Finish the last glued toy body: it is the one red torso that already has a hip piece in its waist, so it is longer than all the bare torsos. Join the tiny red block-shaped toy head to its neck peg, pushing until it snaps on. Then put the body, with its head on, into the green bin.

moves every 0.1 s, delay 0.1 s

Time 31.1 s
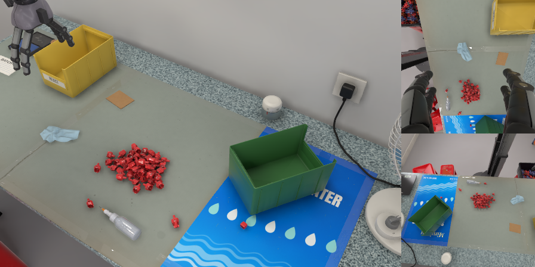C546 R401648468500600500555500584126t518426647i518574647m482574647r482426647e394587444

hold
R506500496500498500500t500506500i500494500m500494500r500506500
R515500489500495500500t500512500i500489500m500489500r500511500
R528500479500491500500t500511500i500489500m500489500r500511500
R540500471500487501500t500509499i500489499m500489499r500511499
R546500467500485501500t500506500i500489500m500489500r500511500
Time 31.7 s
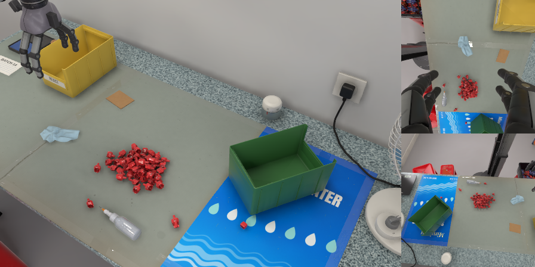C546 R412648460499600500544500590106t518439647i518561647m482561647r482439647e404587437

R547500466500485500500t500505500i500489500m500489500r500511500
R546500466500486500500t500506500i500488500m500488500r500512500
R548500466500486500500t500507500i500489500m500489500r500511500
R548500466500485500500t500508500i500489500m500489500r500511500
R547500466500485500500t500508500i500488500m500488500r500512500
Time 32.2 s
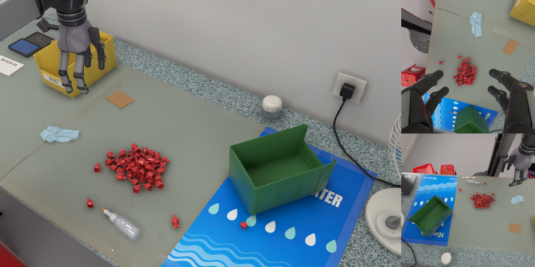C546 R437648442498600500518500598080t518449647i518544647m482544647r482456647e426587420

R547500466500486500500t500508500i500488500m500488500r500512500
R547500467500486500500t500509500i500488500m500488500r500512500
R546500467500486500500t500509500i500488500m500488500r500512500
R546500467499486500500t500511500i500495500m500495500r500505500
R546500467499486500500t500512500i500494500m500494500r500506500
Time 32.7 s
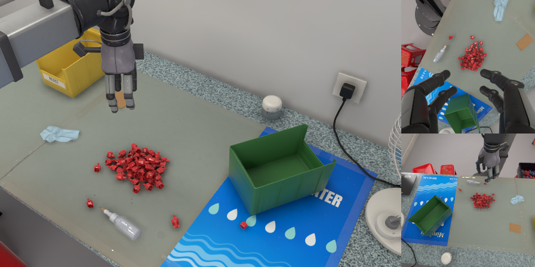C546 R462648424497600500491500600050t518463647i518528647m482528647r482472647e448587404

R547500468499485500500t500512500i500496500m500496500r500504500
R547500467500485500500t500501499i500496499m500496499r500504499
R547500467500486500500t500504499i500490498m500489498r500510498
R547500467499486500500t500504500i500499500m500499500r500501500
R547500468499485500500t500506500i500495499m500495499r500505499
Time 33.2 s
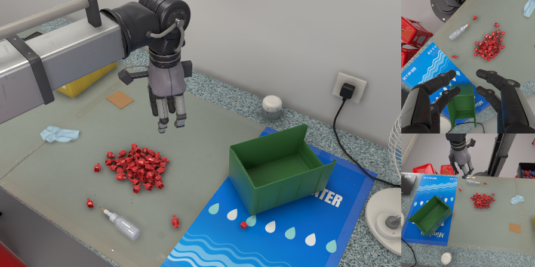C546 R488648406496600499465500593031t518473646i518520646m482520646r482480646e471587390

R547500468499485500500t500500501i500504501m500504501r500496501
R547500468499485500500t500501500i500501500m500501500r500499500
R548500467499484500500i500503501m500504501r500497501
R547500467500484500500
R541500472500487500500
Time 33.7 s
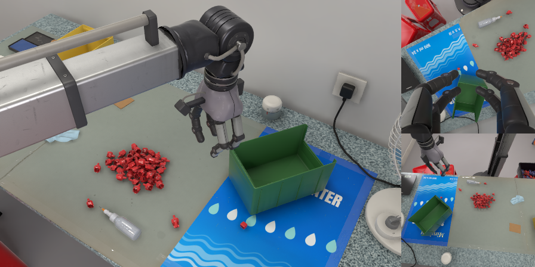C546 R513648388496600497439500579031t518476646i518523647m482523647r482477647e494587376

R531500479499490500500i500501500r500499500
R519500487499493500500
hold
R501500499
hold
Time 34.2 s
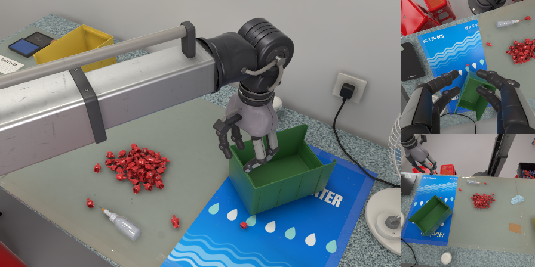C546 R522648381496600496431500572032t518476646i518524647m482524647r482476647e503587372

hold
hold
R500501500
R500505500e499505500
R500510500e500509500
R500514500e500514500
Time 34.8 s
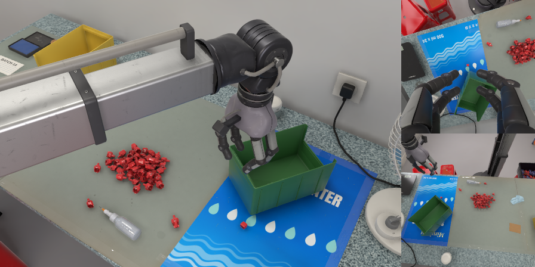C546 R522650381496600496431500572032t518476646i518524647m482524647r482476647e503589372

R500518500e500518500
R500522500e499520500
R500527500e499522500
R500529500e499523499
R500528500e499522500
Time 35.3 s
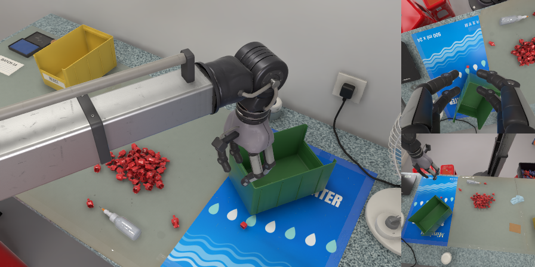C546 R522662382496600496431500572032t518476646i518524647m482524647r482476647e503600372

R500529500e500522500
R500529500e500522500
R500528500e500522500
R500529500e500522500
R500530500e500522500
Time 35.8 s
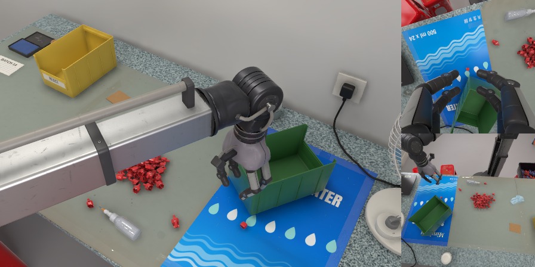C546 R522674382496600497431500572032t518476646i518524647m482524647r482476647e503613372

R500530500e500522500
R500529500e500522500
R500529500e500522500
R500529500e500522500
R500528500e500522500
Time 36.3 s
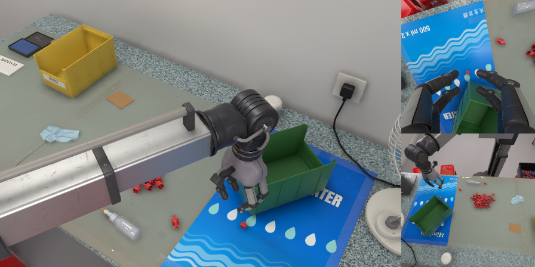C546 R522687382496600497431500572032t518476646i518524647m482524647r482476647e503625372

R500529500e500522500
R500528500e500522500
R500528500e500522500
R500529500e500522500
R500529500e500522500
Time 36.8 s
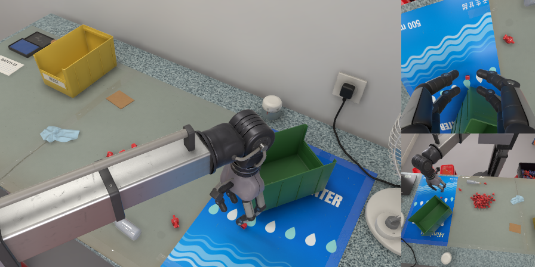C546 R522699382496600497431500572032t518476646i518524647m482524647r482476647e503638372

R500528500e500522500
R500528500e500522500
R500526500e500522500
R500522500e500522500
R500517500e500517500
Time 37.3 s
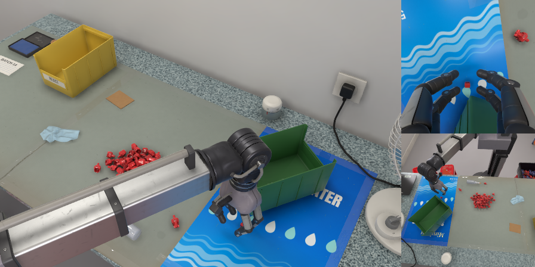C546 R522711382496600496431500572032t518476646i518524647m482524647r482476647e503650372

R500509500e500509500
hold
R500500500
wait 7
R503500502
R506500503500499500500
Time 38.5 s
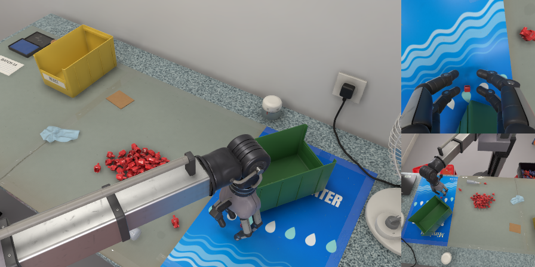C546 R523714382496600496431500572032t518476646i518524647m482524647r482476647e503652372

R507501504500498500500
R507500504
R504500502500499499500
hold
R500500500500500500500
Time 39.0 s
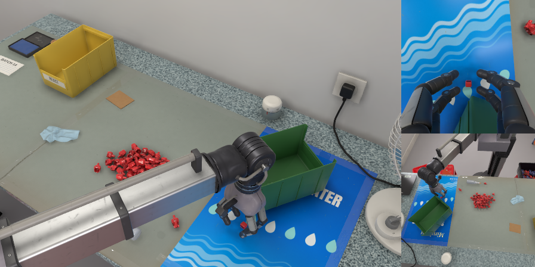C546 R525714383497600496429500571032t518476646i518524647m482524647r482476647e505652374

hold
hold
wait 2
R500501500
R500502500
R500502500
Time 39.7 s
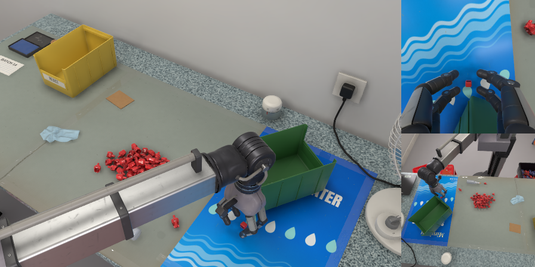C546 R526714383497600496430500571032t518476646i518524647m482524647r482476647e506653374

R500502500
R500503500
R500504500
R500504500
R500504500
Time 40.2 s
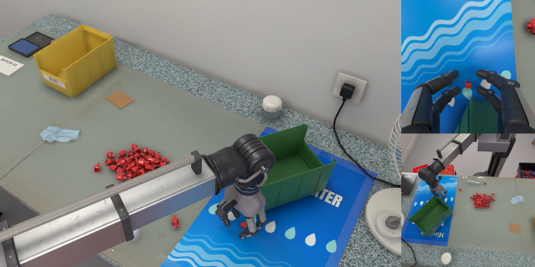C546 R526716383497600496430500571032t518476646i518524647m482524647r482476647e506654374

R500505500
R500505500
R500505500
R500505500
R500505500
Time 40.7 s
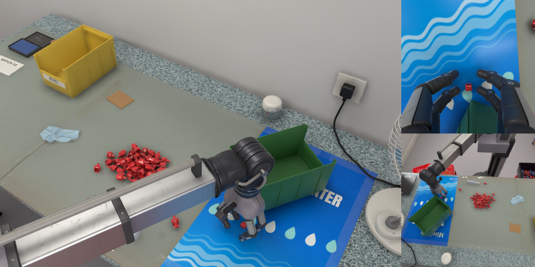C546 R526718383497600496430500571032t518476646i518524647m482524647r482476647e506657374

R500505500
R500505500
R500504500
R500504500
R500500500e500499500
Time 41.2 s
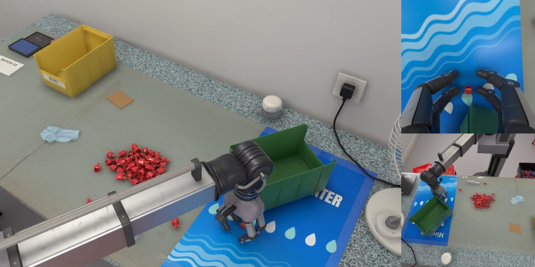C546 R525720383497600496430500571032t518476646i518524647m482524646r482476646e506659374

hold
hold
hold
hold
Rt500503500i500497500m500497500r500503500
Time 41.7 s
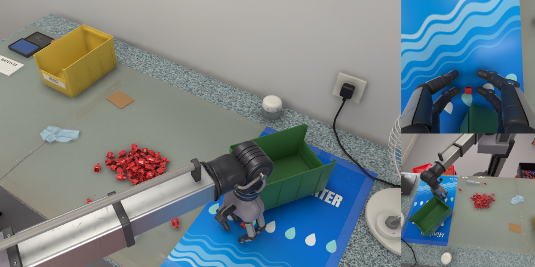C546 R525720383497600496430500571032t518476646i518524647m482524647r482476647e505659374

Rt500505500i500495500m500495500r500505500
Ri500495500
Rt500505500i500495500m500495500r500505500
Rt500504500i500495500m500495500r500505500
Rt500504500i500495500m500495500r500505500
Rt500504500i500495500m500495500r500505500
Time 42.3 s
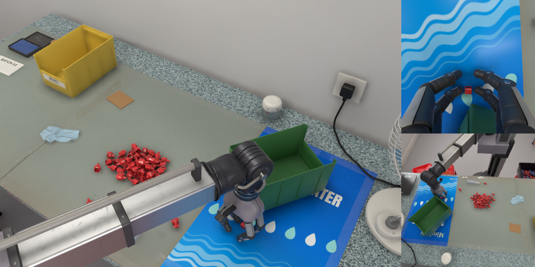C546 R525720383497600496430500571017t518483646i518517647m482518647r482483647e506659374

Rt500504500i500495500m500495500r500505500
Rt500504500i500495500m500495500r500505500
Rt500504500i500495500m500498500r500501500
Rt500504500i500495500m500499500
Rt500504501i500495500
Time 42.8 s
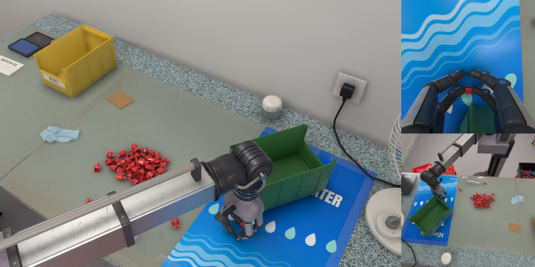C546 R525720383497600497430500571004t518489646i518510647m482515647r482487647e505659374

Rt500504501i500495500
Rt500505500
Rt500503498i500495497m500494498r500506498
Rt500506495i500489494m500488495r500512495
Rt500502498i500495497m500494498r500506498
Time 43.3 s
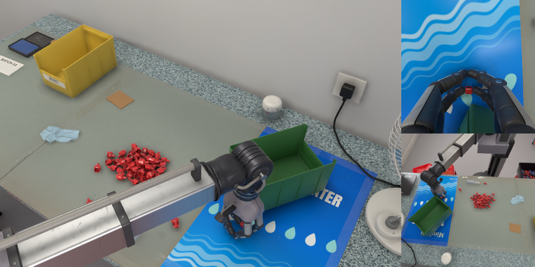C546 R525720383497600497430500571000t518493647i518506647m482515647r482487647e505659374

Rm500494498
Rt500502499
R500499500
R500495500e500495500
R500490500e500490500
R500489500t500502499i500497498e500489500
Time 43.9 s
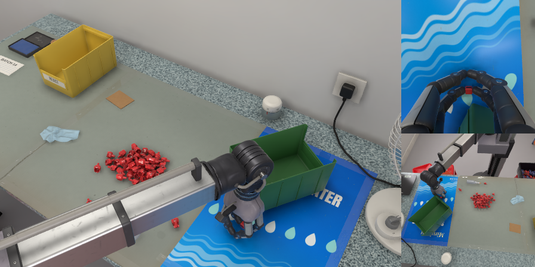C546 R526719383497600496430500571000t518492646i518505646m482515646r482487647e506657374

R500493500e500493500
hold
Ri500497499
hold
hold
R496500493500509500500i500496498
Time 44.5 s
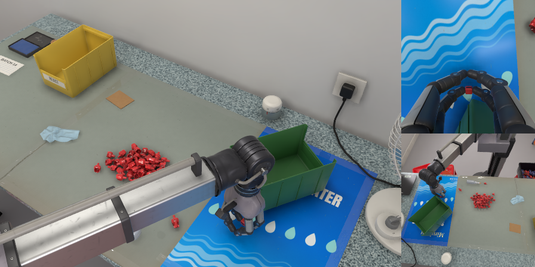C546 R526717383497600496430500571000t518492646i518506646m482515646r482487647e506655374

R491500486499519501500
R487499480498529504500
R486499479497537507500t500503499i500496499
R488497480497540510500
R492495483497540514500
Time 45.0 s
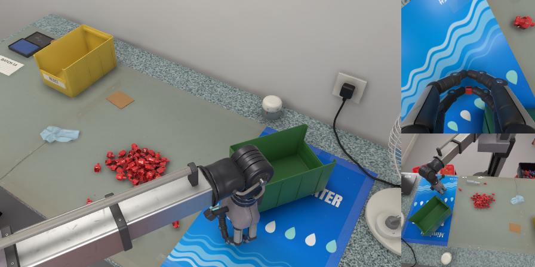C546 R520716375488599497471500596000t518492646i518505646m482515646r482487647e506655364

R495492487499539518500
R498488489502537520500
R500484491505533521500t500502499i500497498
R501480492507530521500
R502476493510528521500
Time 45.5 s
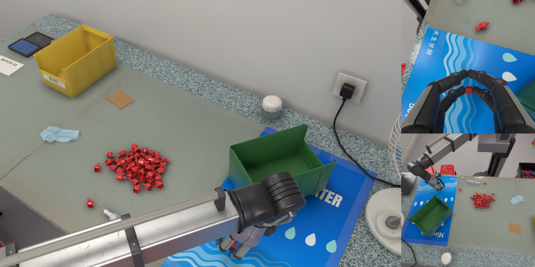C546 R517710369458589518538499593000t518492646i518505646m482515646r482487647e521655347

R503472494512526520500
R503470495513523518500
R503468495515522517500
R502466495516520515500
R501464495517519513500i500496499
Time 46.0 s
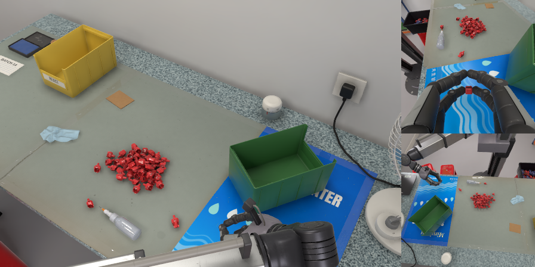C546 R518694367448562558575500566000t518492646i518506646m482515646r482487647e525655324

R501462495518518512500
R501461496518517511500
R501467497515514508500
R500475498512510506500
R500486499507505503500
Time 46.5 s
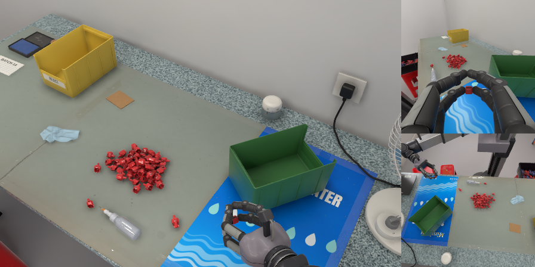C546 R519675365461532586591500542000t518492646i518505646m482515646r482487647e518655309

hold
hold
hold
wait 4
R500502501
R500506501
